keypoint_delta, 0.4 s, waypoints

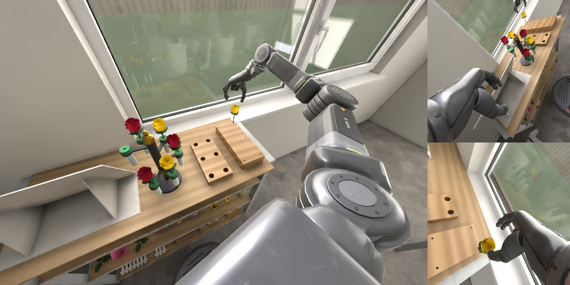R 105 368 654, -1 100 -1, -91 0 41, 62, tips 15 8 124, 24 85 125, 6 85 125, -10 40 66, -22 39 59. L -428 186 10, 0 100 0, -17 0 -99, 46, tips 15 -16 124, 24 -77 125, 6 -78 125, -10 -40 66, -21 -39 59. Base. Head -35 47. Camera 589, 0 73 69, 100 0 0

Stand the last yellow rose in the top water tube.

R511520505504499500496499505t500500500i500500500m500500500r500500500l500500499 L500500500499500496500500504t500500500i500500500m500500500r500500500l500500500 B500500500
